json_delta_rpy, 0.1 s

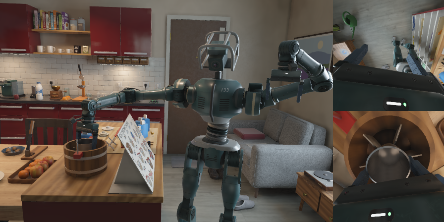R 523 -558 128, 14 -2 -99, -8 -100 1, 98. L 323 339 424, 0 0 -100, 0 -100 0, 110. Base. Camera 1469 279 564, -91 -38 -20, -39 92 3

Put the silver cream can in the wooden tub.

{"right": {"grip": 1.00}}
